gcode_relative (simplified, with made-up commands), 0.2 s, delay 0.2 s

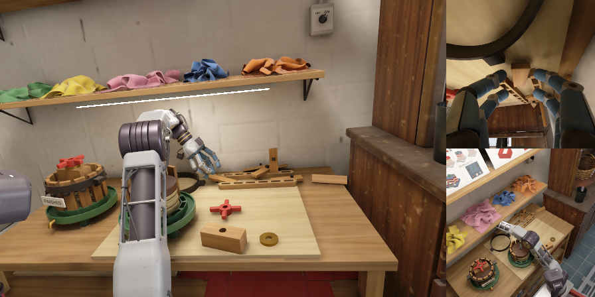R 887 -45 64, -12 -57 -81, 96 -26 5, 42, tips 18 -29 147, 18 29 147, -18 29 146, -18 -29 146. Base. Camera -54 -240 458, 94 14 -31, 11 -99 -11

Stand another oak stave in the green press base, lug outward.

G91 G1 X-1.5 Y-7.9 Z-8.7 A-0.1 B-0.2 C0.0 S42.1
